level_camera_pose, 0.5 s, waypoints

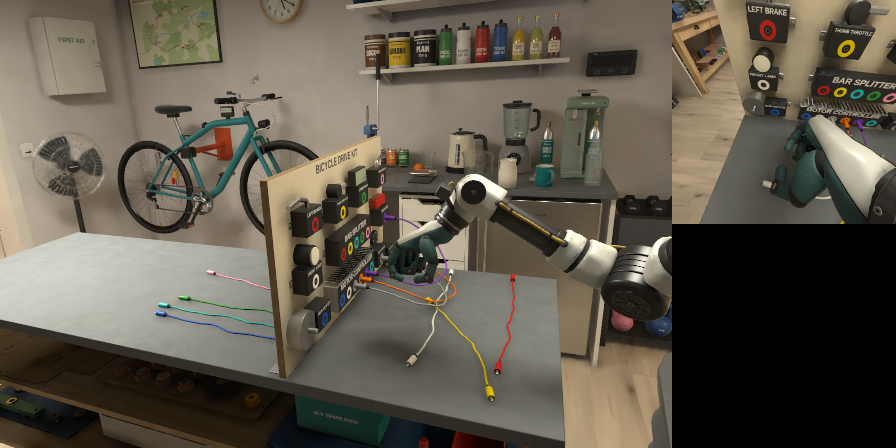R 124 397 876, -22 87 -45, -81 9 58, 12, tips 17 28 107, 18 66 108, 6 44 74, -10 40 66, -21 39 59. Base. Camera 560, -2 29 96, 100 5 0
R531599469478587455419509558012t500500500i500500500m500500500r500500500l500500500 B500500500

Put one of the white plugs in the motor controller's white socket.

R530600469478587455419510558012m500500501 B597582380
